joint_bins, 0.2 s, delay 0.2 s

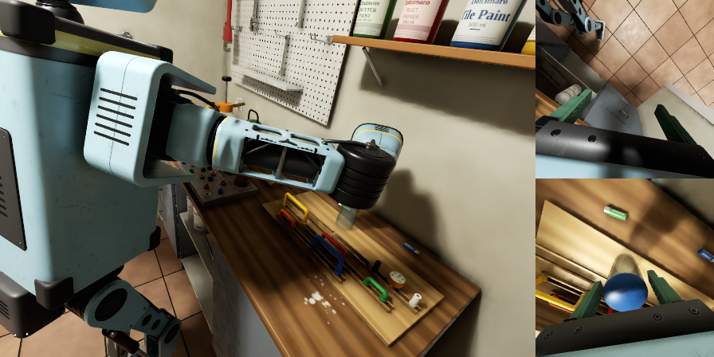R joints 80 75 -73 79 -95 85 -7, 436 -581 111, 1 0 -100, 18 -98 0, 77. L joints -12 69 41 134 87 -114 32, 253 447 198, 0 -1 -100, 0 100 -1, 110. Torso joints 501. Base. Camera -287 -562 538, 81 31 -50, 42 -90 12

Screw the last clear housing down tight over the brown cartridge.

128 128 128 128 128 128 128 108 128 128 128 128 128 128 128 255 128 128 128 128
